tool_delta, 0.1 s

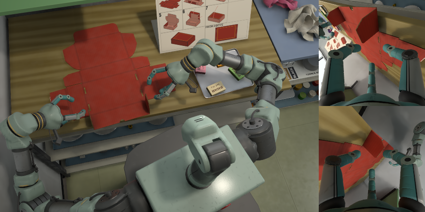R 30 1030 525, -69 65 -32, -59 -76 -27, 60, tips 0 -38 146, 33 19 147, -33 19 147. L -277 1030 433, 55 65 53, -46 76 -46, 60, tips 0 38 147, 32 -19 147, -33 -19 147. Base. Camera 1116, 4 91 40, 100 -4 0

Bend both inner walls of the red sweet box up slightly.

R465453468516499500501t500500500i500500500m500500500 L439531485485500501501t500500500i500500500m500500500 B500500500
